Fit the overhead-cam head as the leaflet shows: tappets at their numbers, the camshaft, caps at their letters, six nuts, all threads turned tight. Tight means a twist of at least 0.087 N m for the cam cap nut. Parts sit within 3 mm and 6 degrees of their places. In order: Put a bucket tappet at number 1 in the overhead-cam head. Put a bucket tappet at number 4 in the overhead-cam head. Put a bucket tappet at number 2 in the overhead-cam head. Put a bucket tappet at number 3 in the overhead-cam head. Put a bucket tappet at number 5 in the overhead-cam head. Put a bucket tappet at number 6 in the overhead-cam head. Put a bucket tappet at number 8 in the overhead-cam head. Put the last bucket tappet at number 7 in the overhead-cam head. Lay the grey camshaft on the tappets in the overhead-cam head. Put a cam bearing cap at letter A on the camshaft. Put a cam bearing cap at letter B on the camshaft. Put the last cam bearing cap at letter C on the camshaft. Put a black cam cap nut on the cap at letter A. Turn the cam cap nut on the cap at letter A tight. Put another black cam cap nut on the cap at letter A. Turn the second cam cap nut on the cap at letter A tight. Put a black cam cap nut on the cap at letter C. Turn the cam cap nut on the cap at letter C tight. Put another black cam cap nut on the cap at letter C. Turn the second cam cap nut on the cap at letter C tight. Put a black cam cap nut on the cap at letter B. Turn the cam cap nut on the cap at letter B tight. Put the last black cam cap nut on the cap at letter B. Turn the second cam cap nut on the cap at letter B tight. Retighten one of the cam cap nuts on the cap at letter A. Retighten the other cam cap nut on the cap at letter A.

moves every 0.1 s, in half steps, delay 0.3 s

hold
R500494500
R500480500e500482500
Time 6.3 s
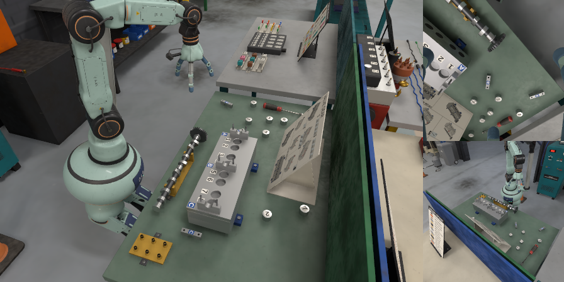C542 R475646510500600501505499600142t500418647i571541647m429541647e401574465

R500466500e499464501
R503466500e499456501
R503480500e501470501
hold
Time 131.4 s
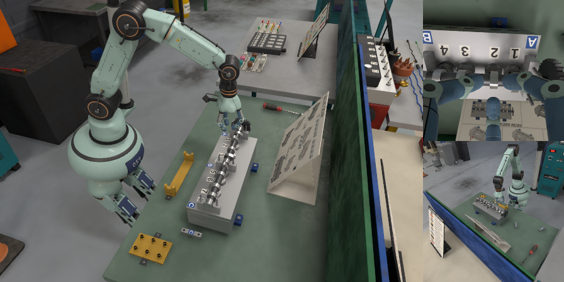C542 R510679481501600499571500570018t500481643i514508642m486508642e432579484

R508518605497496503500t500498501
R509532602499496501500
R506542599500498503500
R506546597500498503500m499500500
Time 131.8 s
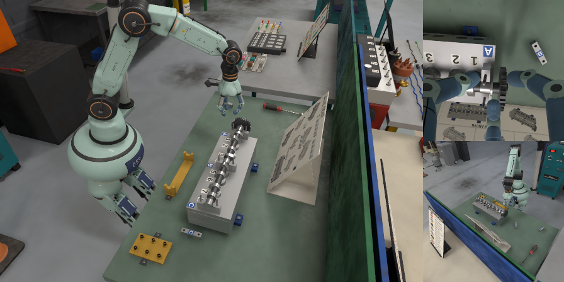C542 R511678501499600497570503571038t500473646i523514647m477513646e434579490

R506548597499496501500
R505548598499496501500
R503548596499498501500
R505548595499498501500
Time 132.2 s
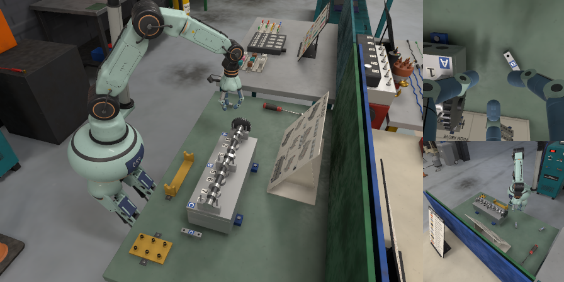C542 R513689525497600495568506573040t500472647i524514647m476514646e443586502

R506548597500496503500
R506548597500496503500
R506548597499498501500
R506548597499498501500
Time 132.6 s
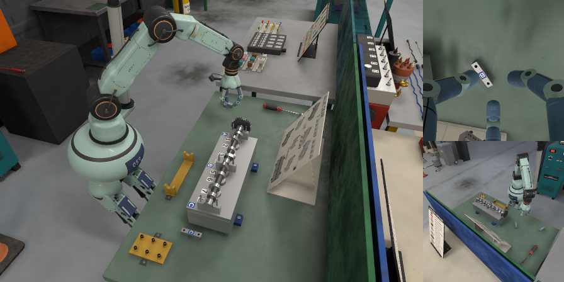C542 R513699546495600493566509574040t500472647i524514647m476514646e450596514

R506546597499496501500
R506548597497496503500
R506548597
R506548594499498501500
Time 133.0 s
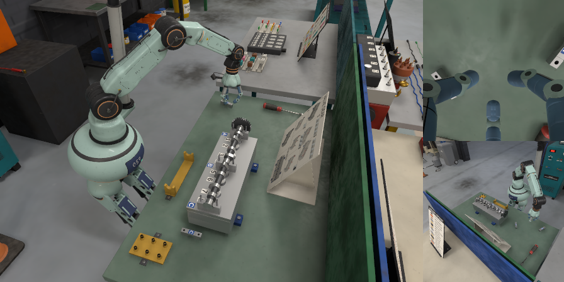C542 R515709568493599491564512576040t500472647i524514647m476514646e456610528

R504546591499496501500
R503538572
R503526548
R503512524501500501500
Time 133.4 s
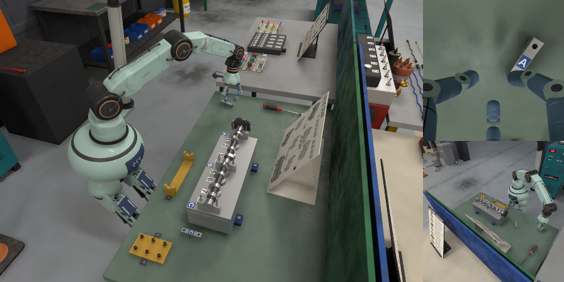C542 R515719588491599488562515577040t500472647i524514647m476514646e458631542

hold
hold
R500500500
hold
